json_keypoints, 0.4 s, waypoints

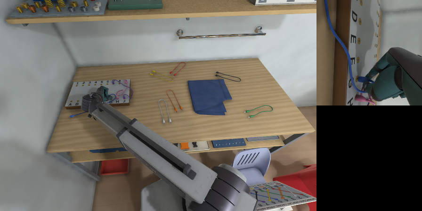R 654 417 888, 41 -57 -72, 82 58 1, 0, tips 14 44 121, 16 60 122, 6 37 80, -8 29 65, -17 31 57. Base. Head -5 53. Camera 26 166 1606, 60 -5 -80, -8 -100 0
{"arm": {"points": [604.9, 485.3, 973.9, 645.5, 411.5, 887.7, 661.8, 423.0, 887.9], "thumb": [13.7, 43.6, 121.3], "index": [15.9, 60.5, 121.9], "middle": [6.3, 36.6, 80.2], "ring": [-8.1, 28.5, 65.0], "little": [-17.1, 30.9, 56.7]}, "base": [0.0, 0.0, 0.000], "head": [-0.081, 0.929]}

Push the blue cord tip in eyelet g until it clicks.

{"arm": {"points": [603.7, 485.6, 966.2, 643.5, 411.7, 879.8, 659.8, 423.2, 879.9], "thumb": [19.2, 71.7, 105.7], "index": [21.2, 31.7, 110.2], "middle": [6.2, 35.7, 75.6], "ring": [-8.2, 28.5, 63.4], "little": [-16.4, 30.4, 57.6]}, "base": [0.0, -0.2, 0.000], "head": [-0.091, 0.930]}
